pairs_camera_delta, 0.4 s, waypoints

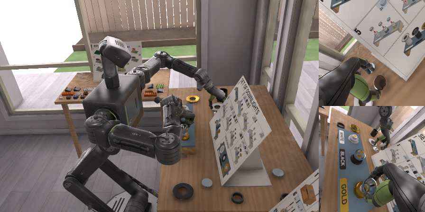R 124 106 1354, 7 85 52, 69 -42 59, 40, tips 15 19 124, 24 74 125, 6 73 125, -10 43 56, -22 41 51. L 345 12 1588, 8 84 53, -93 -13 35, 54, tips 14 -13 124, 24 -82 125, 6 -82 125, -10 -40 66, -22 -39 60. Base. Camera 1752, -8 -85 -52

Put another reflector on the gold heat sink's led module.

R: position x=+1 y=+7 z=+4 grip=-15 thumb thumb_x=+1 thumb_y=+14 thumb_z=-3 index index_x=-1 index_y=-7 index_z=-1 middle middle_x=+0 middle_y=-6 middle_z=-2 ring ring_x=+0 ring_y=+0 ring_z=+0 little little_x=+1 little_y=+0 little_z=+1 | L: position x=+0 y=+0 z=+0 rotation rx=+0.1 ry=+0.1 rz=+0.1 grip=+1 thumb thumb_x=+0 thumb_y=+0 thumb_z=+1 index index_x=+0 index_y=+0 index_z=+0 middle middle_x=+0 middle_y=+0 middle_z=+0 ring ring_x=+0 ring_y=+0 ring_z=+0 little little_x=+0 little_y=+0 little_z=+0 | base forward=+0 left=+0 turn_left=+0.0
